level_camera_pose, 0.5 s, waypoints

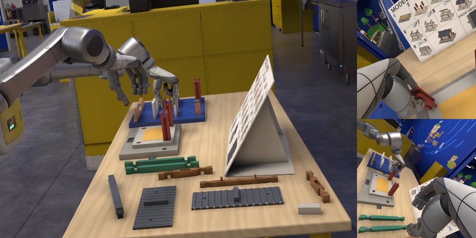R -161 296 1324, 15 96 23, 53 -28 80, 40, tips 14 23 134, 25 79 135, 6 79 136, -11 80 131. L -83 440 1750, -2 100 0, -100 -2 -2, 6, tips 16 -32 133, 18 -61 135, 7 -48 68, -11 -47 60. Base. Camera 536, -3 27 96, 99 11 0
R460574581515596523553472580040t500500500i500500500m500500500r500500500 L479610687498600500400498498006t500500500i500500500m500500500r500500500 B500500500

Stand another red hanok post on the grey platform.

Rt500500501m500501500 L479611687497600500400497498009t500502500i499499500m500501500
